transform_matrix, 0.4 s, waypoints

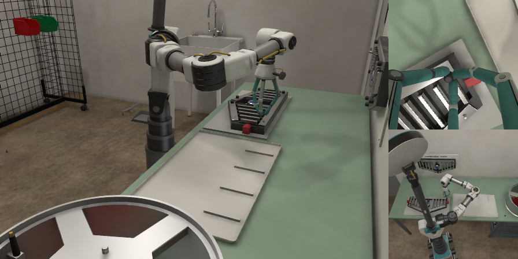R 478 -234 99, -1 -1 -100, -98 -22 1, 9, tips 0 -13 199, 4 3 197, -12 7 199. Base. Camera 350 -1563 611, -10 91 -41, 99 11 0
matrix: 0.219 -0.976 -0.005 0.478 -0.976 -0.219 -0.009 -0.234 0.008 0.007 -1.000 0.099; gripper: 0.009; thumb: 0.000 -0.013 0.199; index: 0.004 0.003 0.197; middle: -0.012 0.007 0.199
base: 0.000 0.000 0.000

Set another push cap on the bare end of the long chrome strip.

matrix: 0.219 -0.976 -0.001 0.487 -0.976 -0.219 -0.002 -0.201 0.002 0.002 -1.000 0.073; gripper: 0.000; thumb: 0.000 -0.008 0.197; index: 0.004 0.002 0.197; middle: -0.006 0.000 0.196
